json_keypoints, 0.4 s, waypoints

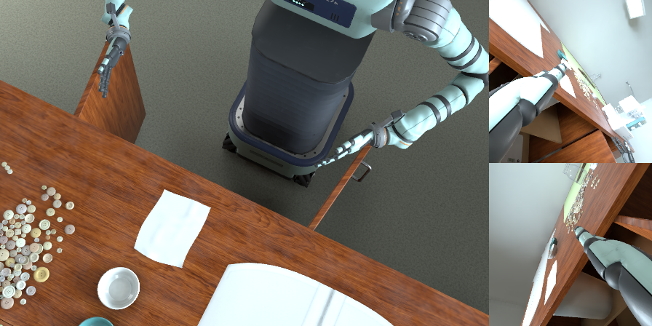R 433 -379 827, 36 89 28, 91 -26 -33, 25, tips 47 87 62, 23 121 81, 3 129 86. L 364 155 863, 0 -99 13, -98 2 17, 25, tips 46 -87 62, 23 -120 81, 4 -129 85. Camera 981 136 2067, -34 -10 -93, -43 90 6
{"right": {"points": [389.6, -485.4, 794.3, 412.5, -372.6, 835.0, 453.3, -384.4, 819.9], "thumb": [47.0, 87.1, 62.3], "index": [22.7, 121.0, 81.1], "middle": [3.3, 128.8, 85.7]}, "left": {"points": [363.3, 274.0, 847.0, 341.6, 155.5, 866.8, 385.9, 154.7, 859.1], "thumb": [46.5, -87.0, 62.5], "index": [22.7, -120.0, 81.1], "middle": [3.8, -129.2, 85.5]}}

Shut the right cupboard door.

{"right": {"points": [369.3, -593.9, 794.7, 387.3, -478.9, 831.4, 425.1, -486.1, 807.8], "thumb": [47.1, 87.1, 62.3], "index": [22.8, 120.9, 81.1], "middle": [3.4, 128.9, 85.6]}, "left": {"points": [368.1, 367.3, 813.8, 344.1, 247.7, 812.2, 384.3, 248.1, 793.1], "thumb": [47.0, -86.9, 63.0], "index": [22.7, -120.1, 81.0], "middle": [3.7, -128.6, 86.0]}}
